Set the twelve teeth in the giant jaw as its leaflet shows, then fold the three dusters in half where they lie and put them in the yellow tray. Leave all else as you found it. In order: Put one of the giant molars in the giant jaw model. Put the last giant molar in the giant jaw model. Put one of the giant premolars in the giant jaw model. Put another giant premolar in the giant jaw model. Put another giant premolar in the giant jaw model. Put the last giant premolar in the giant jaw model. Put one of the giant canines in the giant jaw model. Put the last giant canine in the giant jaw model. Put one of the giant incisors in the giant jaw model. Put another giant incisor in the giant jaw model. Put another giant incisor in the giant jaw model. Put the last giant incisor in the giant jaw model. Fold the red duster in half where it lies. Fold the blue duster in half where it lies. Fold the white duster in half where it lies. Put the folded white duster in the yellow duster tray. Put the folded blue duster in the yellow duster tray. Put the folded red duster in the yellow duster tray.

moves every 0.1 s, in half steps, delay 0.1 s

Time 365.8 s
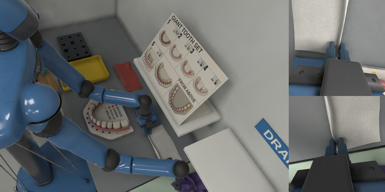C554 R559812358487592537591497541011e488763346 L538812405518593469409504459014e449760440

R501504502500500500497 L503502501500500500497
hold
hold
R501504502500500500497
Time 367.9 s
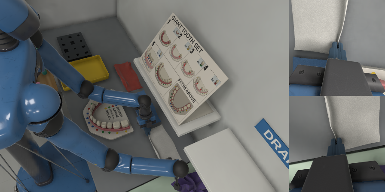C554 R559812358488592537591496541003e487763346 L537812405518593469409504459003e449761440

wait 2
R498500501503496497500 L499496498501496497500
R498496501505494492500 L499492498503494492500
R498486501508496486500 L499484498507496484500
R498478501511498479500 L502476499511500479500
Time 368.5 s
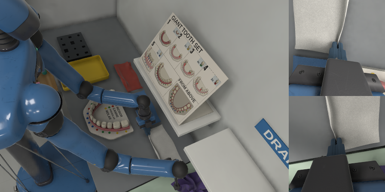C554 R559811358489592538590493543003e486764346 L537811404522593471410507457003e447762440

R500472500511500474500 L502472499512500476500
R501468502513500473500 L500470500513500473500
R503466501513500473500 L503466501513500472500
R503464501513500473500 L503464501511500472500
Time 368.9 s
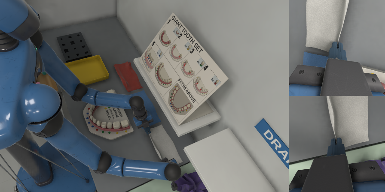C554 R559805358506589546587473542003e478769345 L538805404538590479413528459003e440767439

R503462501513500473500 L502462499513500473500
R500462500513500473500 L500460500513500473500
R496458500513500473500 L497456499513500472500
R491454499513500473500 L494456500513500472500
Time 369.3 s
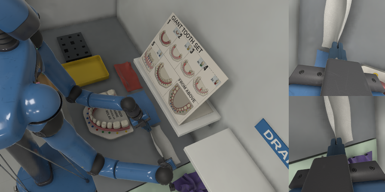C554 R559797358523581554579451538003e471772344 L538796404556582487421549462003e433770438

R487452499513500473500 L487454499513500473500
R482454498513502473500 L484452498513500473500
R478458500512502476500 L478458500512502476500
R474464499511500479500 L474466499509502479500
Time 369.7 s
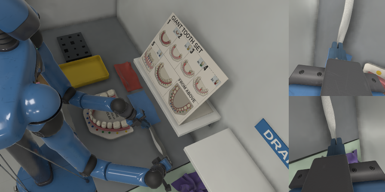C554 R557787358539568562567433532003e462776344 L536786404572569495434568468003e425774438

R477476501508500486500 L478476500505500485500
R484486502503500492500 L483486500503498492500
R492494501 L492494501
hold
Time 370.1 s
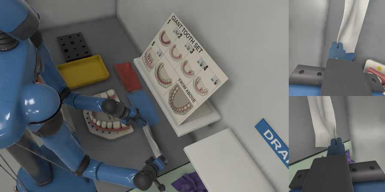C554 R552781358547560565559424528003e455778345 L531780404580560498442576472003e418776439

hold
hold
hold
hold
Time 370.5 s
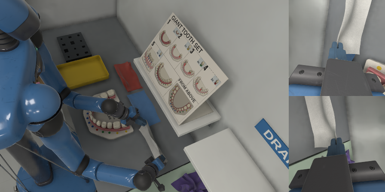C554 R552781358547560565558424528003e455778345 L530780404580560498442576472003e418776439

R500492500e500494500 L500492500e498494501
R500478500e500478500 L500478500e498480501
R500462500e500464500 L500462500e498464501
R498452501e502458499 L498452501e500458500
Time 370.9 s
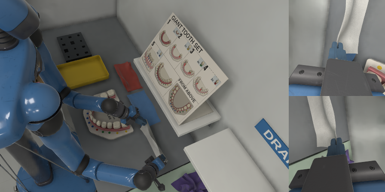C554 R552778358547560565559424528003e455776345 L531778404580560498442576472003e418774439

R498450501e502458499 L498448501e502458499
R500454500e502460499 L500454500e500460500
R500464500e498460501 L500464500e496462501
R500480500e494470502 L500482500e493470503
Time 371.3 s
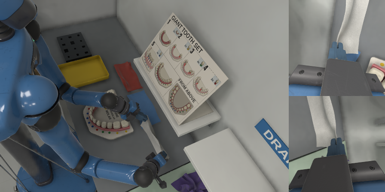C554 R551768358547560565559424528003e456766345 L530767404580560498442576472003e419765439

hold
R500500500 L500500500
hold
hold
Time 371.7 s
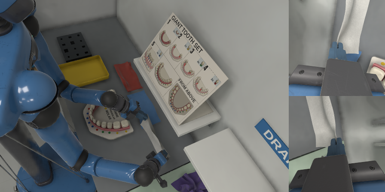C554 R551765358547560565559424528003e455762345 L530765404580560498442576472003e418761439

hold
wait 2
R491496505501498497500 L490496506501500497500
R482494514502498495500 L479492512502500495500
R465488526504498494500 L462488523503498492500
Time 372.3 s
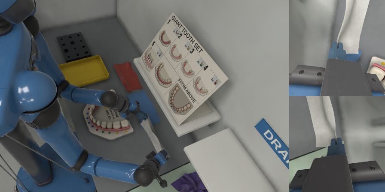C554 R551765358547559566558423528003e455763345 L530765405580560498442577472003e417761440

R452484538503496492500 L449484535503496492500
R449484546503496492500 L443484541503496492500
R448488548503496492500 L443488546503496492500
R451492549504496494500 L445494547504496494500
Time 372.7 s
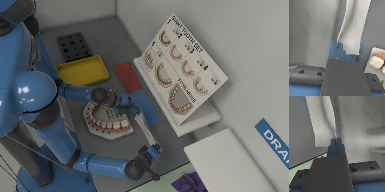C554 R542762366549555568553420527003e445764349 L519762412583555502447581473003e407764445

R453494550504496494500 L449496550504496494500
R454498552 L449498552502496495500
R453498555503496497500 L449498552501496497500
R453498557503496497500 L449498552503496497500
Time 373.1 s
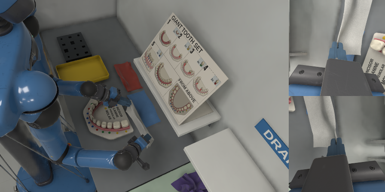C554 R531761377549551570549417526003e432765353 L507761423586551505451583474003e393765452

R456498558503496497500 L450498554
R458498557501496497500 L455498554501498497500
R463498553 L460500552501496497500
R471498541502498499500 L470500539
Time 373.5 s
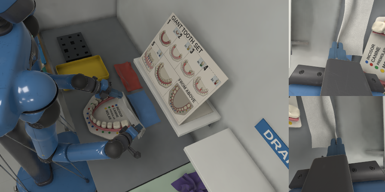C554 R521761390548549572547416527003e420764354 L496760434586550507454585474003e378764459

R482500524502498499500 L482500524
R493500509 L492500512500498500500
R499500503
hold
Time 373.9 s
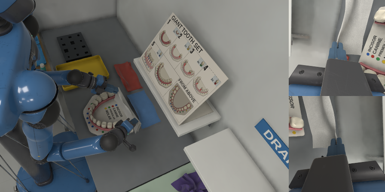C554 R516761396548549573546415527003e415763352 L491760441587549509455585473003e371762460

hold
hold
hold
hold
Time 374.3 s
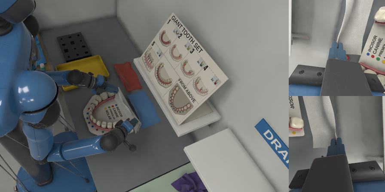C554 R516761396548549573546415527003e415763352 L491760441587549509455585473003e371762460

hold
hold
hold
hold
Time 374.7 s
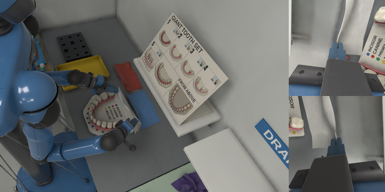C554 R516761396548549573546415527003e415763352 L491760441587549509455585473003e371762460

hold
hold
B500500507
B500500519
B500500533
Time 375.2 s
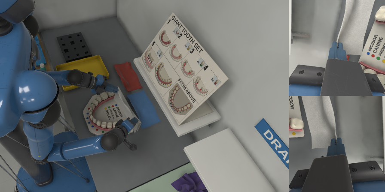C554 R516761398547549574545415527003e415763352 L491760442586549511455585473003e370762460

B500500545
B500500556
B500500564
B500500569
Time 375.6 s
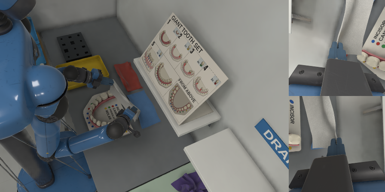C554 R514761417535549580541415534003e420763355 L482760456584549524460585466003e362762456

B500500571
B500500569
B500500564
B500500557
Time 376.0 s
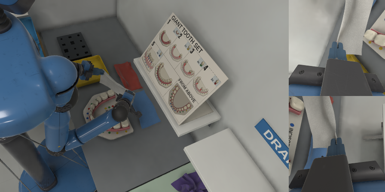C554 R507761442517549586533415542003e428763361 L467760473577549541468585458003e349762447

B500500547
B500500535
B500500521
hold
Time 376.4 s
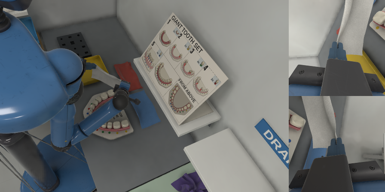C554 R500761456506549587527415546003e433763366 L456760482571549551474585454003e342762440

hold
B500500500
hold
hold
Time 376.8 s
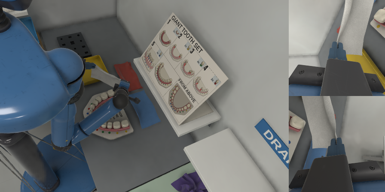C554 R499761456505549587526415546003e433763367 L456760482570549551474585454003e341762439

hold
hold
hold
R496502512498500501500 L495502510498500501500
R491504527496498501500 L488504524496498501500
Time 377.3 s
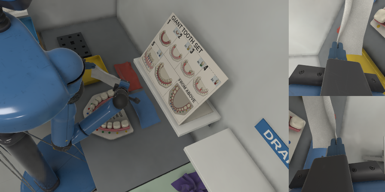C554 R499761456505549587526415546003e433763367 L456760482570549551474585454003e341762439

R482508548494496502500 L480506542495496504500
R476510565493494505500 L473510558493494505500
R475510574491492505500 L467512564491492504500
R474510577491490505500 L466512561491490504500
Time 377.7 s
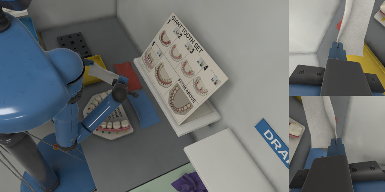C554 R496762466502552585527418550003e440764368 L451762491568553551473582450003e343762435

R476512576491488504500 L466510556493488505500
R477512573491486504500 L466510552493486505500
R477508569493484503500 L466510545491484504500
R476508565493484503500 L463510538491482504500
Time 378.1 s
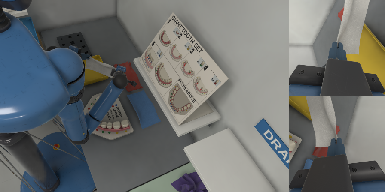C554 R490765484492558581525422558003e451765378 L444764504562558553475578443003e347762431

R471508563491480504500 L460508530493478503500
R466506561491476504500 L455508522493476503500
R461506560493474503500 L450508515491474504500
R458508557492472501500 L449508511492472501500
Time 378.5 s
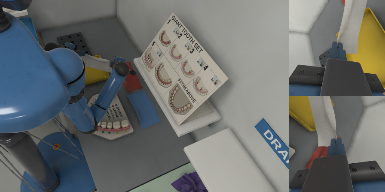C554 R484767498479563575517427566003e459764392 L435767511552563558484573434003e349763429

R457508555492470501500 L447508508492470501500
R455506554494470500500 L449508502492470501500
R454506552494472500500 L454508503494472500500
R455506550494474500500 L457508504494474500500
